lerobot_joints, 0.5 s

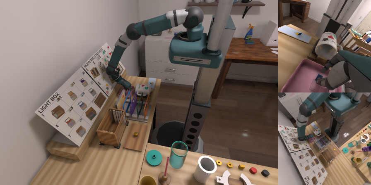R joints -10 97 54 63 -157, 484 47 43, 5 -23 -97, -99 14 -8, 7, tips 15 31 124, 16 63 125, 7 43 69. Torso joints 936. Base. Camera 39 922 849, 28 -71 -65, -94 -33 -5
{"j1.pos": -10.0, "j2.pos": 96.6, "j3.pos": 54.5, "j4.pos": 63.5, "j5.pos": -157.4, "grip.pos": 8, "thumb_x.pos": 15.0, "thumb_y.pos": 30.8, "thumb_z.pos": 124.4, "index_x.pos": 15.7, "index_y.pos": 62.8, "index_z.pos": 125.3, "middle_x.pos": 6.6, "middle_y.pos": 43.2, "middle_z.pos": 69.0, "t1.pos": 935.9, "forward.pos": 0.0, "left.pos": 0.0, "turn_left.pos": 0.0}

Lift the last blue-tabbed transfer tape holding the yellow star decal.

{"j1.pos": -10.0, "j2.pos": 79.7, "j3.pos": 73.8, "j4.pos": 59.5, "j5.pos": -148.6, "grip.pos": 1, "thumb_x.pos": 15.2, "thumb_y.pos": 33.3, "thumb_z.pos": 123.7, "index_x.pos": 15.9, "index_y.pos": 59.9, "index_z.pos": 124.5, "middle_x.pos": 6.6, "middle_y.pos": 43.2, "middle_z.pos": 74.0, "t1.pos": 935.8, "forward.pos": 0.0, "left.pos": 0.0, "turn_left.pos": 0.0}
